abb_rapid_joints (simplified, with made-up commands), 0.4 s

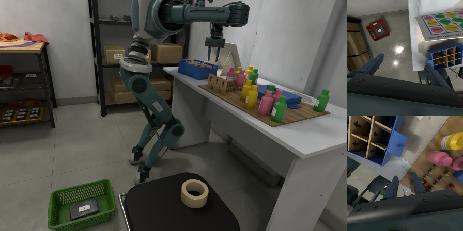R joints 95 50 -99 128 -91 83 24, 349 -162 900, 0 2 -100, 81 -59 -1, 36. L joints 137 51 -125 82 -63 97 9, 482 352 1108, 1 0 -100, -26 -97 0, 110. Torso joints 350. Base. Camera -321 -1284 1119, 33 84 -43, 94 -34 7
T_ROB_R: MoveAbsJ [94.7,49.8,-98.7,127.7,-90.7,83.2,23.5], v10, fine, tool0;
T_ROB_R: g_MoveTo 35.9;
T_ROB_L: MoveAbsJ [136.7,50.5,-125.2,82.0,-63.1,96.5,9.4], v10, fine, tool0;
T_ROB_L: g_MoveTo 110.0;
Set_torso [349.6];
Set_base [0.0,0.0,0.0];

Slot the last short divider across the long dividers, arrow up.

T_ROB_R: MoveAbsJ [93.7,69.9,-98.9,131.6,-92.4,84.7,-18.0], v300, fine, tool0;
T_ROB_L: MoveAbsJ [135.8,51.1,-124.5,82.6,-63.8,96.3,9.8], v10, fine, tool0;
Set_torso [354.6];
